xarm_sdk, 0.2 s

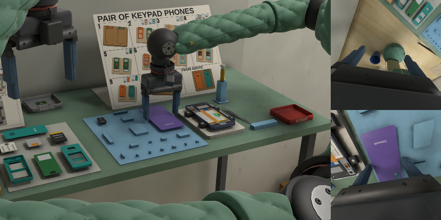R 710 -186 19, 1 0 -100, 39 92 0, 85. L 550 328 302, 0 0 -100, 0 -100 0, 110. Camera -111 798 604, 58 -71 -41, -77 -64 3
right.set_servo_cartesian([710.3, -185.8, 19.5, 179.9, 0.4, 157.0])
right.set_gripper_position(653)
left.set_servo_cartesian([549.7, 328.3, 301.7, -180.0, 0.1, 0.0])
left.set_gripper_position(850)

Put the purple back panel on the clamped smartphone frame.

right.set_servo_cartesian([710.4, -185.3, 19.1, 180.0, 0.4, 156.9])
right.set_gripper_position(568)
left.set_servo_cartesian([549.6, 328.7, 301.6, -179.9, 0.1, 0.0])
